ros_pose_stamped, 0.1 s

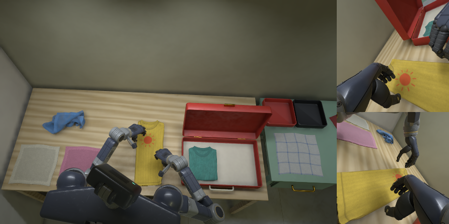R 361 -129 876, -1 5 -100, 63 77 3, 45, tips 15 17 124, 21 77 126, 4 76 126, -13 77 122, -28 79 109. L 486 29 886, 1 -6 -100, -82 57 -4, 44, tips 14 -18 124, 21 -76 125, 4 -77 125, -13 -77 122, -28 -79 110. Base. Camera -120 -215 2450, 46 6 -89, 17 -99 3
right_pose: {position: {x: 0.3609, y: -0.1294, z: 0.8761}, orientation: {x: -0.336, y: -0.941, z: -0.023, w: 0.015}}
right_gripper: {position: 0.0446}
right_thumb: {thumb_x: 0.0147, thumb_y: 0.0169, thumb_z: 0.1244}
right_index: {index_x: 0.0212, index_y: 0.0766, index_z: 0.1257}
right_middle: {middle_x: 0.0039, middle_y: 0.0764, middle_z: 0.1259}
right_ring: {ring_x: -0.0126, ring_y: 0.0770, ring_z: 0.1218}
right_little: {little_x: -0.0279, little_y: 0.0789, little_z: 0.1093}
left_pose: {position: {x: 0.4864, y: 0.0290, z: 0.8856}, orientation: {x: 0.461, y: -0.887, z: 0.029, w: 0.012}}
left_gripper: {position: 0.0441}
left_thumb: {thumb_x: 0.0145, thumb_y: -0.0175, thumb_z: 0.1242}
left_index: {index_x: 0.0213, index_y: -0.0763, index_z: 0.1251}
left_middle: {middle_x: 0.0037, middle_y: -0.0770, middle_z: 0.1250}
left_ring: {ring_x: -0.0125, ring_y: -0.0771, ring_z: 0.1219}
left_little: {little_x: -0.0278, little_y: -0.0789, little_z: 0.1096}
base: {forward: 0.0000, left: 0.0000, turn_left: 0.000}

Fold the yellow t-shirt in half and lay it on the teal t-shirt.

right_pose: {position: {x: 0.3936, y: -0.1207, z: 0.8671}, orientation: {x: -0.401, y: -0.915, z: -0.029, w: 0.023}}
right_gripper: {position: 0.0451}
right_thumb: {thumb_x: 0.0148, thumb_y: 0.0165, thumb_z: 0.1244}
right_index: {index_x: 0.0211, index_y: 0.0761, index_z: 0.1257}
right_middle: {middle_x: 0.0040, middle_y: 0.0761, middle_z: 0.1258}
right_ring: {ring_x: -0.0126, ring_y: 0.0764, ring_z: 0.1218}
right_little: {little_x: -0.0279, little_y: 0.0788, little_z: 0.1093}
left_pose: {position: {x: 0.4577, y: 0.0278, z: 0.8750}, orientation: {x: 0.518, y: -0.855, z: 0.034, w: 0.017}}
left_gripper: {position: 0.0446}
left_thumb: {thumb_x: 0.0147, thumb_y: -0.0175, thumb_z: 0.1242}
left_index: {index_x: 0.0212, index_y: -0.0757, index_z: 0.1255}
left_middle: {middle_x: 0.0038, middle_y: -0.0773, middle_z: 0.1249}
left_ring: {ring_x: -0.0125, ring_y: -0.0767, ring_z: 0.1219}
left_little: {little_x: -0.0277, little_y: -0.0784, little_z: 0.1095}
base: {forward: 0.0001, left: -0.0002, turn_left: 0.000}
